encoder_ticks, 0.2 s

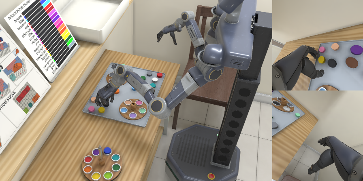R joints 6 13 33 119 16 -100 -33, 402 -342 118, 0 0 -100, 100 0 0, 96, tips 15 -12 123, 21 106 124, 4 106 125, -13 107 122, -28 104 102. L joints 38 57 -77 76 20 -82 74, 605 263 67, -1 0 -100, -78 -62 0, 52, tips 15 -13 124, 24 -80 125, 6 -80 125, -10 -40 66, -21 -39 60. Torso joints 556. Base. Camera 63 1384 1357, 22 -68 -70, -95 -31 0
2113,2190,2422,3404,2233,913,1677,96,15,-12,123,21,106,124,4,106,125,-13,107,122,-28,104,102,2484,2698,1168,2913,2273,1119,2884,52,15,-13,124,24,-80,125,6,-80,125,-10,-40,66,-21,-39,60,556,0,0,2048

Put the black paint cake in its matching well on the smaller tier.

2113,2189,2422,3405,2234,913,1677,96,15,-12,123,21,106,124,4,106,125,-13,107,122,-28,104,102,2420,2696,1170,2865,2261,1138,2912,52,15,-13,124,24,-80,125,6,-80,125,-10,-40,66,-21,-39,60,556,0,0,2048
